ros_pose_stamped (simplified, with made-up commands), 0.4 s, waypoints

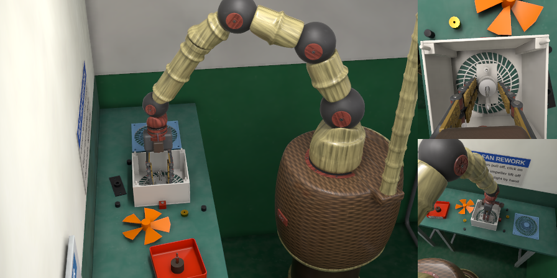R 510 -298 41, 2 9 -100, 96 -27 0, 49. Base. Camera 962 1227 1344, -31 -75 -59, -92 38 0
pose: {position: {x: 0.5097, y: -0.2976, z: 0.0413}, orientation: {x: -0.797, y: -0.603, z: -0.035, w: 0.029}}
gripper: {position: 0.0487}
base: {forward: 0.0000, left: 0.0000, turn_left: 0.000}

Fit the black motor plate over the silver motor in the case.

pose: {position: {x: 0.5098, y: -0.2977, z: 0.0594}, orientation: {x: -0.797, y: -0.603, z: -0.035, w: 0.029}}
base: {forward: 0.0001, left: -0.0005, turn_left: 0.000}
